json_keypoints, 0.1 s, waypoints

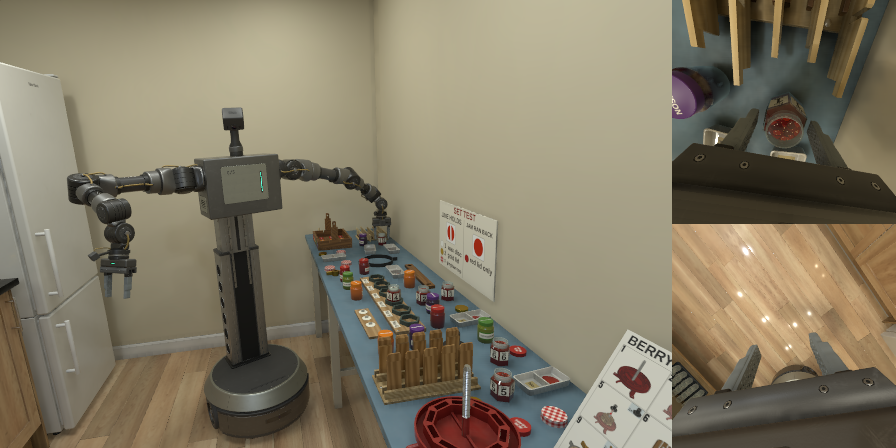R 416 -587 193, 17 -19 -97, -75 -66 0, 68. L 34 868 53, 0 0 -100, 48 88 0, 68. Base. Camera 1891 -614 692, -83 51 -22, 54 84 -5
{"right": {"points": [395.1, -564.4, 309.5, 448.8, -558.0, 193.6, 382.8, -616.4, 193.3]}, "left": {"points": [34.3, 868.5, 172.9, 55.7, 907.0, 52.9, 13.2, 829.5, 53.0]}, "base": [0.0, 0.0, 0.000]}

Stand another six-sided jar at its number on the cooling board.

{"right": {"points": [395.6, -564.1, 309.3, 449.3, -557.8, 193.4, 383.3, -616.1, 193.1]}, "left": {"points": [33.3, 868.5, 168.9, 54.8, 907.3, 49.0, 12.2, 829.8, 48.9]}, "base": [-0.2, 0.0, 0.001]}
